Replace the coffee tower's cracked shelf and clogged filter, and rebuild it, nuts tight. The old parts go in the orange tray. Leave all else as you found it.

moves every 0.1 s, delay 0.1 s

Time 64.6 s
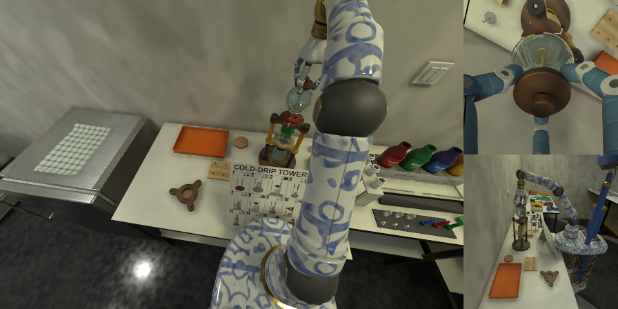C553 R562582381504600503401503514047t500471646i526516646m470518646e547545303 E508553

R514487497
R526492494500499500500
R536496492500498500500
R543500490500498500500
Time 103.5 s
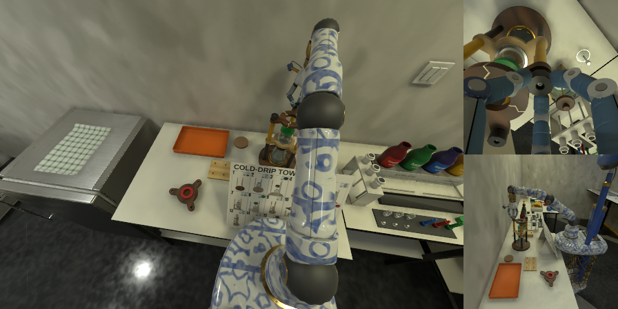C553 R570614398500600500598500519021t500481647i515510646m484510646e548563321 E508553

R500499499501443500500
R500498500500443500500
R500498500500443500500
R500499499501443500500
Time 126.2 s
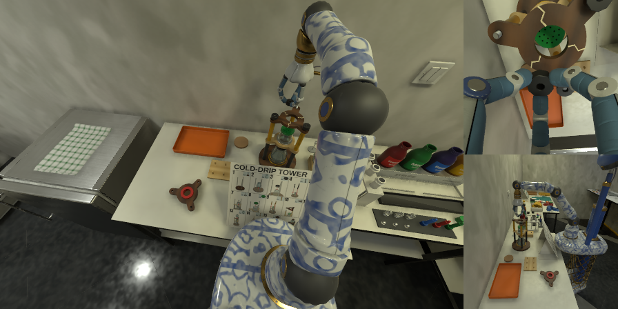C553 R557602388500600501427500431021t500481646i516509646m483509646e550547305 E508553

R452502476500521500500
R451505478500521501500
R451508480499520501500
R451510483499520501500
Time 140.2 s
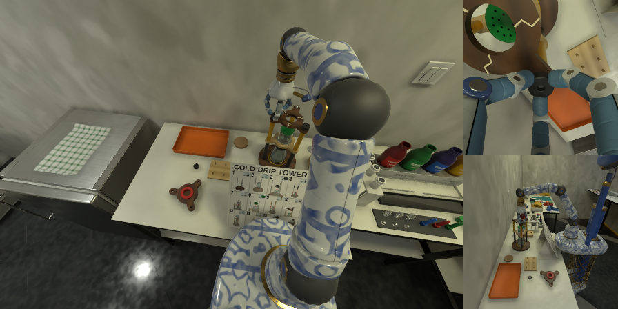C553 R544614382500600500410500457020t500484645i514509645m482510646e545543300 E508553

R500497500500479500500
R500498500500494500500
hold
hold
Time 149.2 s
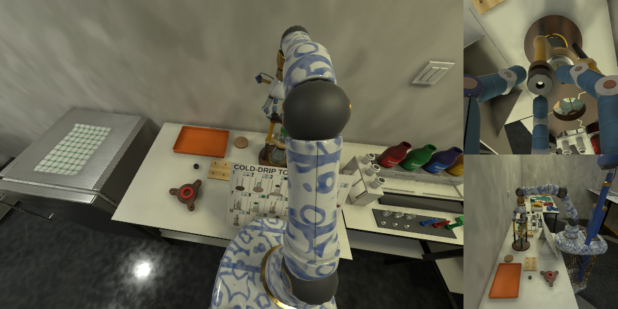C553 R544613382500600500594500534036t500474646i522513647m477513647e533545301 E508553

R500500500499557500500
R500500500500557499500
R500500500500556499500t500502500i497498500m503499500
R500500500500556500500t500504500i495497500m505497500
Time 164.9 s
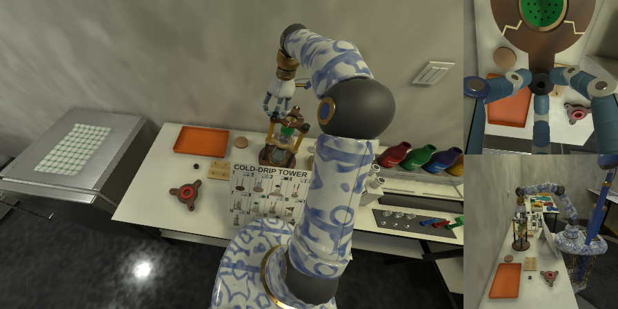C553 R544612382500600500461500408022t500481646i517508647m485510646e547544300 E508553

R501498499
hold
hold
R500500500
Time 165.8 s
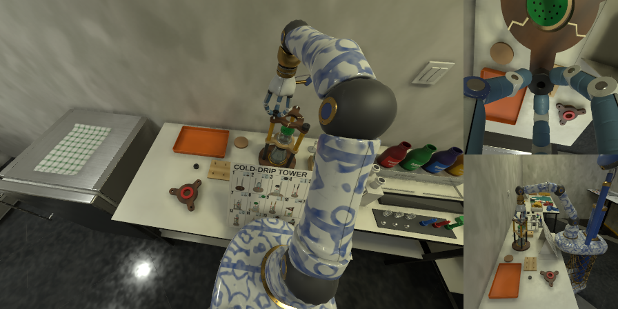C553 R544609382500600500465500406021t500481646i517509647m485510646e548544300 E508553

R479497506500516500500
R469503509500523500500
R458510509500530500500i477488485m519489489
R451517508500535500500
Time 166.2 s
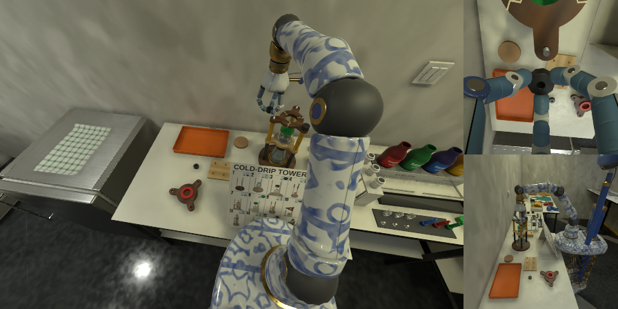C553 R538608384500600500449500414021t500481646i517509647m485510646e544546303 E508553

R450522505500537500500
R451525501500538500500
R453528497500538500500
R454530493500538501500
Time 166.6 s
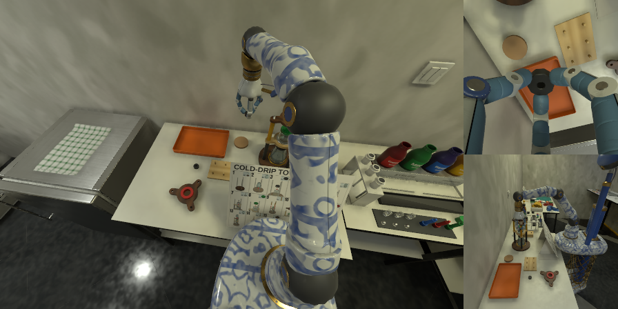C553 R515617387500600500411500455021t500481646i517509646m484509646e534549307 E508553

R457532488501538501500
R461534484500538500500
R463535479500538500500
R467536476500538501500
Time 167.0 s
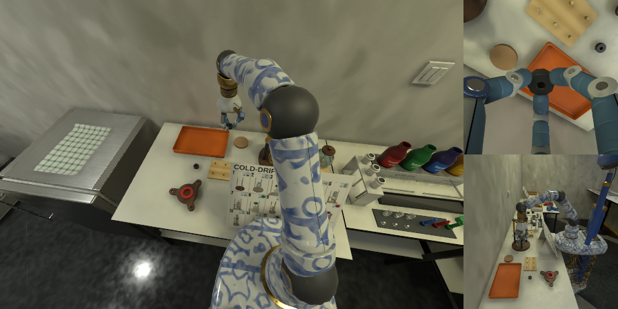C553 R499629383500600500400500502021t500481646i517509646m484509646e524551307 E508553

R472536471500538501500e478497487
R475536468500538501500
R479537465500538500500
R483537462500537500500
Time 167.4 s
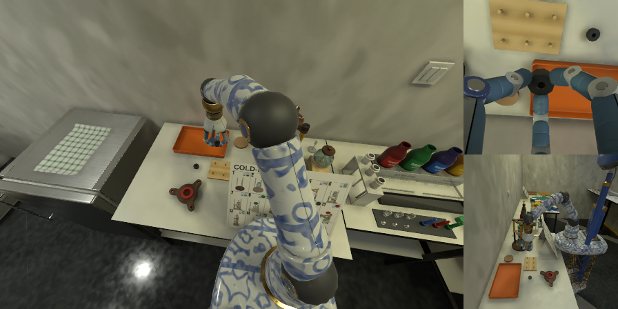C553 R484646370500600500420500560021t500481646i517509646m484509646e515550302 E508553

R487536460500530500500
R490535459500522500500
R494534458499512500500
R498534457
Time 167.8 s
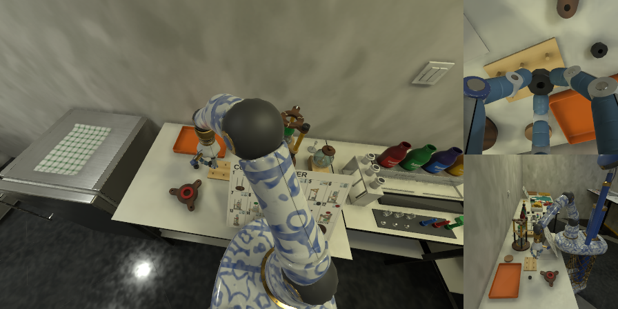C553 R479660356500600501451500587021t500481646i517509646m484509646e509549296 E508553

R501534456
R502533457
R503531460
R505529466
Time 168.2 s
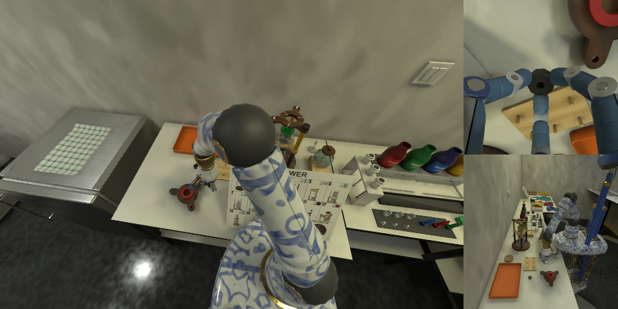C553 R478676336500600500457500590021t500481646i517509646m484509646e505549293 E508553

R504522478t501516492m519490490
R503515489
R501508495
hold
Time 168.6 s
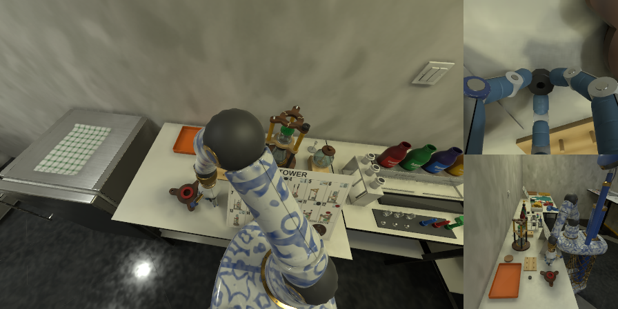C553 R480686325500600500457500590022t500481646i516509646m484509646e502552293 E508553

hold
hold
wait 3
R500500501
hold
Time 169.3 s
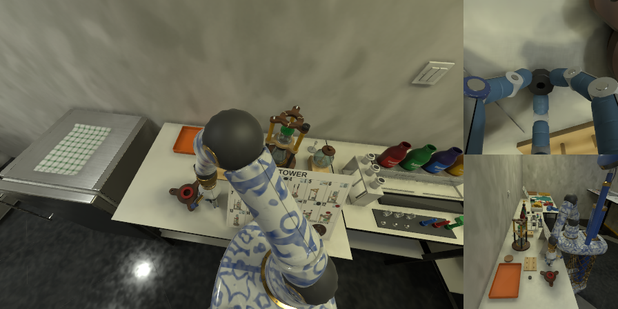C553 R479687325500600500457500590022t500481646i516509646m484509647e502552293 E508553

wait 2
R500501500
R500502500
R500503500
R501504500
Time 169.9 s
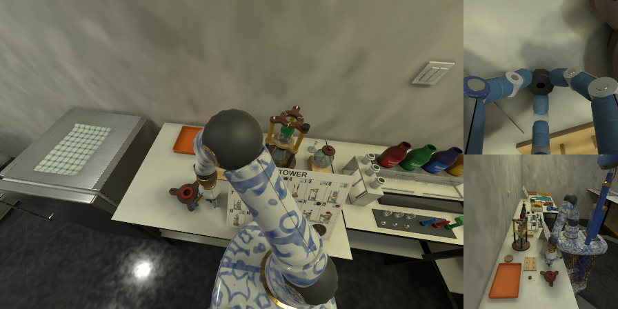C553 R479688325500600500457500590022t500481646i516509646m484509647e501552294 E508553

R501505500
R500504500
R500502500
R500501500
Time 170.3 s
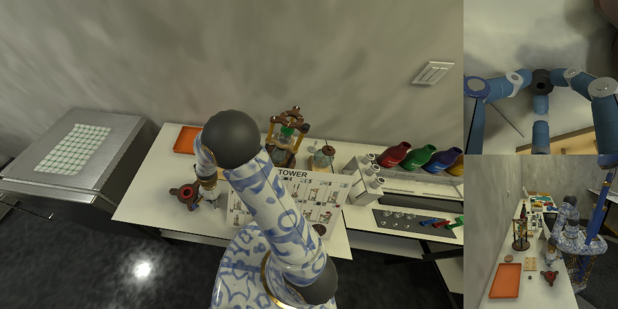C553 R480689325500600500457500590021t500481646i516509646m484509647e501553295 E508553

hold
R500500500
Rt501516492i478486486m520491489
hold
hold
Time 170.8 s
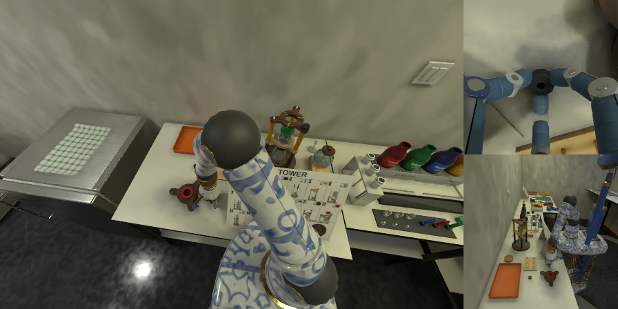C553 R480689325500600500457500590021t500481646i516510646m484510647e501553295 E508553

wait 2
Rt501511495i485491492m514493494
R500499500500499500500t500503499i496498499m503498499
Rt500499500i501500500m499500500
Rt500498500i501500500m499501500
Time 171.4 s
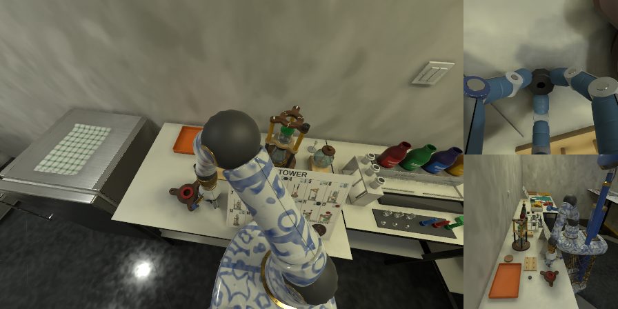C553 R480689325500600500456500590023t500481646i517510647m484510647e501553295 E508553

Ri501501499m499501499
Rt500498499i501501499m498501499
Rt500494500i505503500m494503500
Ri505503500
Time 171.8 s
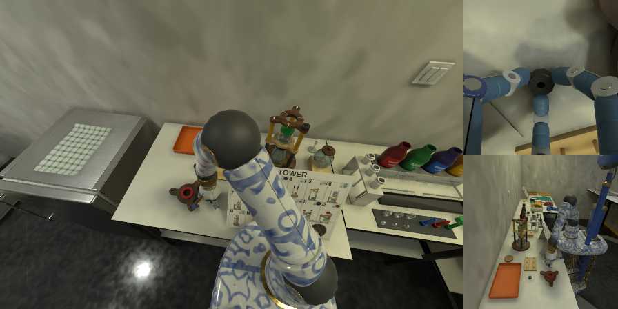C553 R480689325500600500456500590028t500478646i519511646m481511646e501553295 E508553

Rt500496501i504502500m496502500
R500499500
R500494500
R500488500
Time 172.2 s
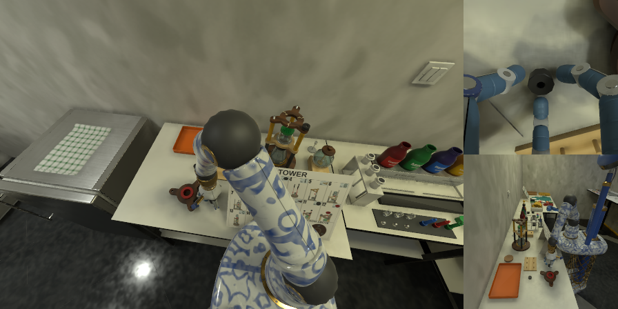C553 R480689325500600500456500590038t500473647i523513646m477514646e501553295 E508553

R501478500
R501469500
R501459499
R500451499
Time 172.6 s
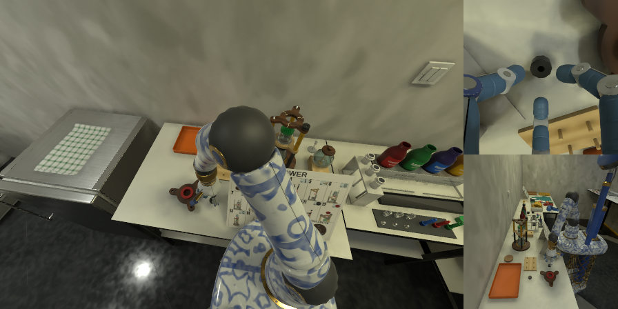C553 R480678325500600500456500590038t500473647i524513646m477514646e505548290 E508553

R500447499500500500500
R501446500
R501446500
R500445500500502499500
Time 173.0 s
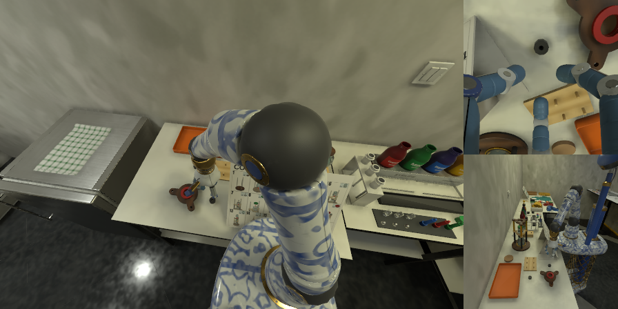C553 R480656325499600500456499590038t500473647i524513646m477514646e515538279 E508553

R500446500500514499500
R500448500499527500500
R501455500499531500500
R502464501500528500500
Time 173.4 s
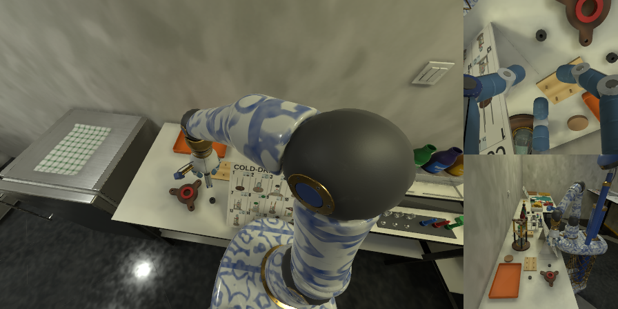C553 R480634325499600500480500598038t500473647i524513646m477514646e525533270 E508553

R507472504500525499500
R516477507499525499500
R528478513499531500500
R538478517500537500500
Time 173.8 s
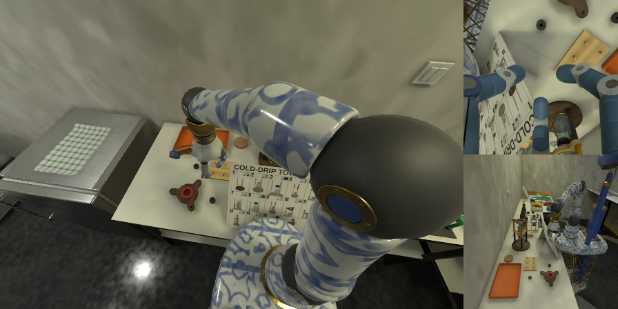C553 R483623327500600500513500599038t500473647i524513646m477514646e530531266 E508553

R544480520500541500500
R546482522500543500500
R547485522500543499500
R547486522499542499500
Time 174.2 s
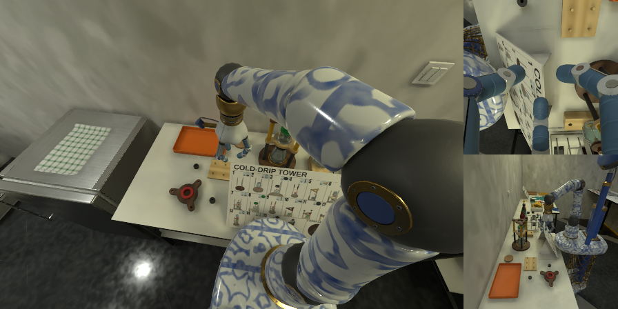C553 R503614336499600500571501570038t500473647i524513646m477514646e537530264 E508553

R548487522500543500500
R548488522500543500500
R549489522500543499500
R548490523500542499500
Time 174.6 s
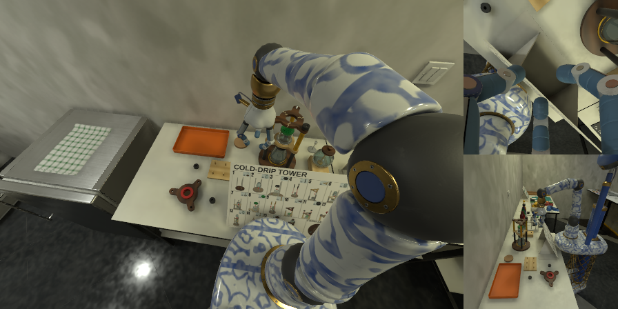C553 R523608345499600500599501515038t500473647i524513646m477514646e539531265 E508553

R548492523500542499500
R549493523500542499500e492505521
R549494523500543499500
R548495523500543500500
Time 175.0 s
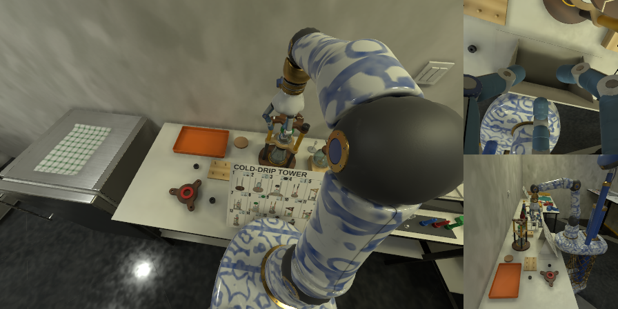C553 R544605355499600500589500454038t500473647i524513646m477514646e537532272 E508553

R549498523500542500500
R548501522500541499500
R541505519500536499500
R532509515500529499500
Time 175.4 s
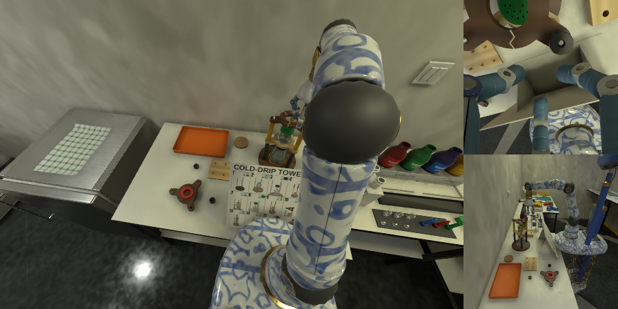C553 R564604364500600499546500411038t500473647i524513646m477514646e535537286 E508553

R520510509500520499500
R510510505501513500500
R503506501501506500500
R501502500
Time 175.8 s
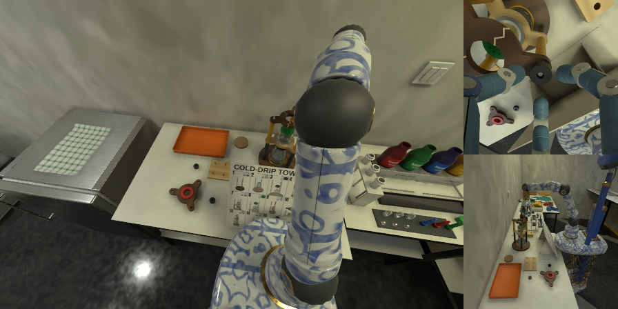C553 R572609367499600500521500402038t500473647i524513646m477514646e535541294 E508553

hold
hold
R500502500500503500500
R500505500500508500500
R499509500500513500500
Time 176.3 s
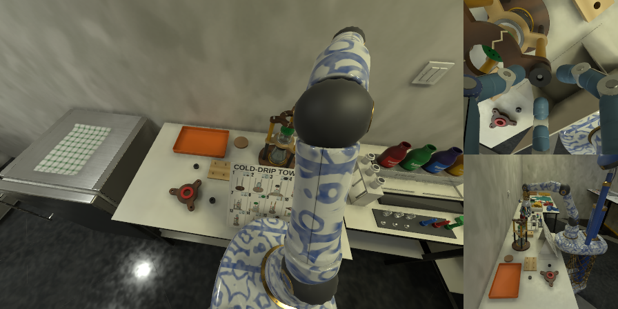C553 R572609367500600500517500402038t500473647i524513646m477514646e535541295 E508553

R499511500500516500500
R499510500500514500500
R500507500500510500500t500503500i498499500m502499500
R501503500500506500500t500505500i496498500m504498500
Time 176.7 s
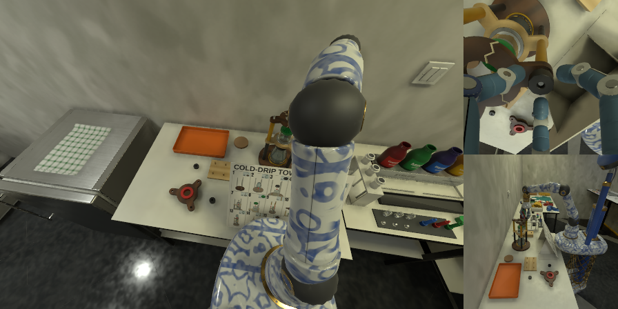C553 R572613367500600500497500400038t500473647i524513646m477514646e534541295 E508553

Rt500505500
R500500500t500505500i496498500m504498500
Rt500505500i496498500m504497500
Rt500505500i496498500m504497500
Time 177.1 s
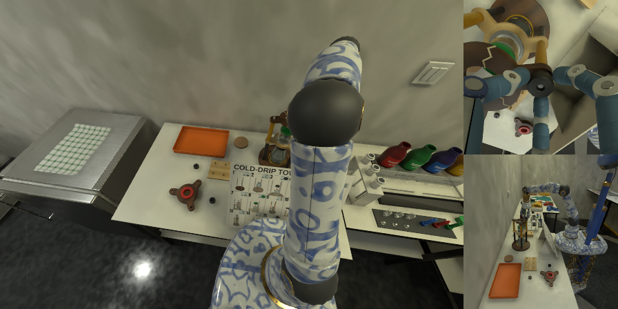C553 R572614367500600500494500400028t500479647i519511646m480512647e533542296 E508553

Rt500505500i496498500m499500500
Rt500506497i493496497m507495496
R500500500t500519490i478487486m524486485
Rt500525485i471483479m531482478
Rt500524486m530482480
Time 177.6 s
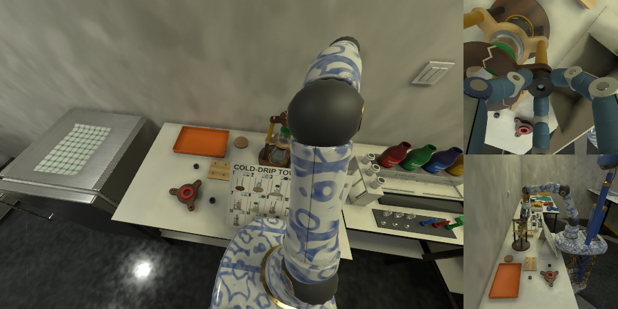C553 R572614367500600500494500400022t500483646i516510646m483511646e533542296 E508553

Rm528482480
Rt500523487i473483481
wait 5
R500498499
hold
hold
R500498499500499500500
R500498500500497500500
R500498500500493500500
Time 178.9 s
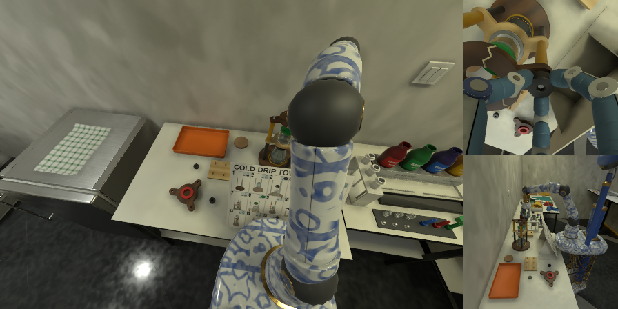C553 R572614367500600500495500400021t500483646i516510646m483511646e533541295 E508553

R499498499500488500500
R499498499500483500500
R499498499500480500500
R499498499500478500500t500526484i470481477m531480477
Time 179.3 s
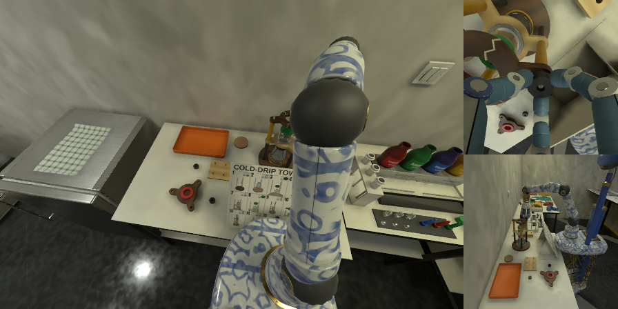C553 R572614367500600500514500401021t500483646i516510646m483510646e534541295 E508553

R499498499500477500500t500529481i467480472m534479472
R500498499500475500500t500532478i464478468m537477468
R499498499501471500500
R499498499501464500500
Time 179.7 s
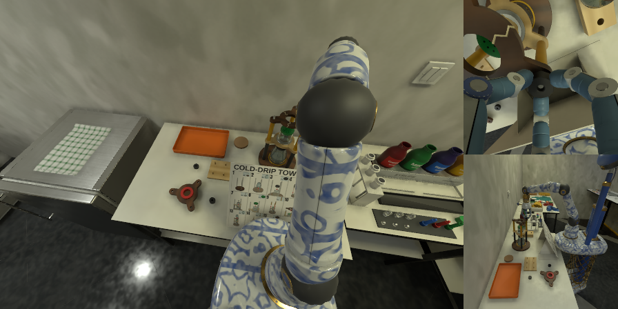C553 R572614367500600500547500412020t500483646i515510645m483510646e536541294 E508553

R500498499500455500500
R500498499500449500500
R500497498501447500500
R500497498501447500500
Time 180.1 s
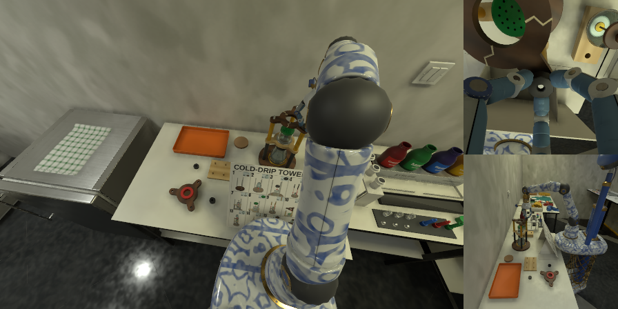C553 R571614367500600500591500459020t500483646i515510645m484510646e539540293 E508553

R500497498501447500500
R500497498501446500500
R501497498500446500500i465476469
R501497498500447499500
